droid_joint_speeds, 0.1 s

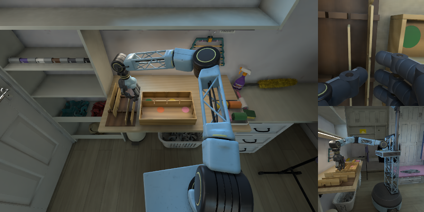R joints 17 76 76 89 104 -83 -13, 734 279 118, -2 -10 -99, -15 -98 10, 9, tips 0 -17 176, 30 15 178, 0 15 178, -30 15 178. Torso joints 589. Base. Camera 15 193 885, 62 -9 -78, -14 -99 0

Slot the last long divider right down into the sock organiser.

[-0.02, 0.08, -0.08, 0.01, -0.08, 0.09, 0.04, 0.94, 0.000, 0.000, 0.000, 0.000, 0.000, 0.000, 0.000, 0.000, 0.000, 0.000, 0.000, 0.000, 0.001, 0.000, 0.000, 0.00]
